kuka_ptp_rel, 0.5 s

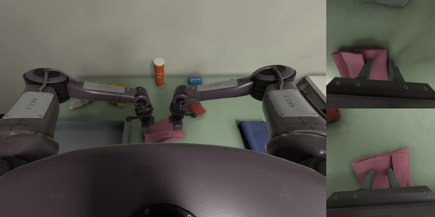R joints 77 24 -114 101 -64 -11 72, 346 -78 25, -11 0 -99, -99 -7 11, 33. L joints 76 28 -114 104 -65 -14 81, 337 95 24, -10 0 -99, 99 10 -10, 42. Torso joints 786. Base. Head 0 62. Camera 120 0 698, 47 0 -88, 0 -100 0

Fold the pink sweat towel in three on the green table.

R: PTP_REL {A1 0.02, A2 0.11, A3 0.02, A4 -0.05, A5 0.04, A6 0.18, A7 -0.35}
R: GRIP(99.9)
L: PTP_REL {A1 0.02, A2 0.07, A3 0.05, A4 0.05, A5 -0.02, A6 0.13, A7 -0.09}
L: GRIP(99.8)
